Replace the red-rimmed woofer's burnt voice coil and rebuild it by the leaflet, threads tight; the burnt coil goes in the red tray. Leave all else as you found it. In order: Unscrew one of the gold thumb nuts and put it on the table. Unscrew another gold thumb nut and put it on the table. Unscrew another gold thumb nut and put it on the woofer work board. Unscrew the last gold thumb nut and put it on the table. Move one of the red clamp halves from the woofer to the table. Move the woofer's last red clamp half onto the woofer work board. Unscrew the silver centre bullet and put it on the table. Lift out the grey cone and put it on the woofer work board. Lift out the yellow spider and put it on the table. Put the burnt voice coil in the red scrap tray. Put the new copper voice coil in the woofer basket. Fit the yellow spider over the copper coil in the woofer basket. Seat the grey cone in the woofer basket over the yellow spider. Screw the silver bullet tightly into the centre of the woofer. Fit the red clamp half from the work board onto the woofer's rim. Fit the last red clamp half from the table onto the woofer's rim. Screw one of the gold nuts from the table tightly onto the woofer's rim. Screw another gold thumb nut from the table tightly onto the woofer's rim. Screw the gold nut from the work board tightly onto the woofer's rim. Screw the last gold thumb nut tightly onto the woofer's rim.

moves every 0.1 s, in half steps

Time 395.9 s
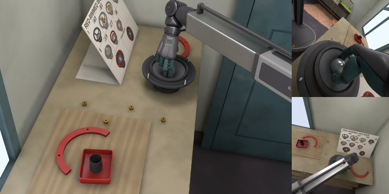C544 R541738542499600501476500403056t515512622i524583623m506583623r492531578l482532570e558685548

hold
hold
Rm500499500
R499500502t500504500i500496500m500496500
Rt500507500i500493500m500492500
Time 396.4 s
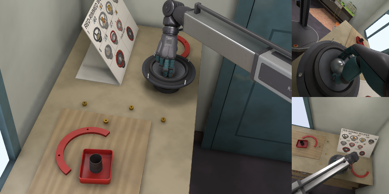C544 R541738542500600500483500401056t515512622i524583623m506583623r492531578l482532570e556685549

R500500500500498500500t500510500i500490500m500495500
Ri500496500m500495500
Rt500497500i500499500m500499500
Rt501509498i499494500m500493499r500499498l501500499
Rt502521494i498488498m500488496r500499496l501499496
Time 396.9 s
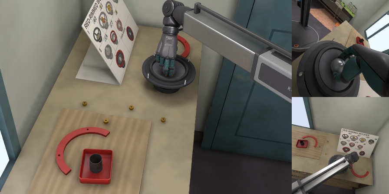C544 R541738542500600500484500401045t515516622i524577623m506577623r492531578l482532570e556685549

R499500502500502500500t502528491i498485497m499485495l502499496
R500500500500534500500t502527492r500499496l502499496
R498498499503578499500t502529491i498482497m499482495r500499496l502500496
R498498499503604499500r500499496l501500496
